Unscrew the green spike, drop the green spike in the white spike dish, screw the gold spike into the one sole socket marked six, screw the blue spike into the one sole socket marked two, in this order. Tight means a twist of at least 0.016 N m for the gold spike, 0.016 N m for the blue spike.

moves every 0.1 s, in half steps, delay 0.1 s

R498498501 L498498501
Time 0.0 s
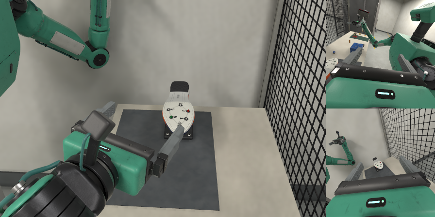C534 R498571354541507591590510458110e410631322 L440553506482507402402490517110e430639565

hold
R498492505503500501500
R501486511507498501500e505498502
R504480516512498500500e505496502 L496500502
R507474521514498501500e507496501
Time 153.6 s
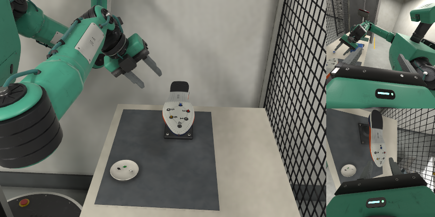C534 R496605446557579522581441505050e453564343 L440553507482507402402490517110e430639566

done
